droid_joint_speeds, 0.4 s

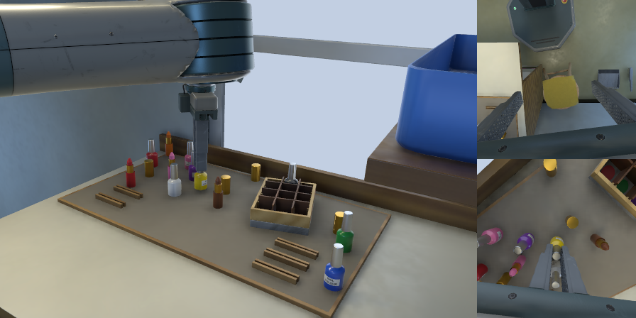R joints 97 54 -102 90 -86 83 87, 644 -401 76, 0 0 -100, -79 -61 0, 15. L joints 116 26 -73 128 -55 96 -72, 355 72 325, 0 0 -100, 0 100 0, 128. Torso joints 616. Base. Camera -109 -792 419, 87 34 -36, 38 -92 3

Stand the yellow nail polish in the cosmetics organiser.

[0.21, 0.19, 0.00, -0.12, 0.09, 0.21, -0.31, 1.00, 0.00, 0.00, 0.00, 0.00, 0.00, 0.00, 0.00, 0.00, 0.000, 0.000, 0.000, 0.000]
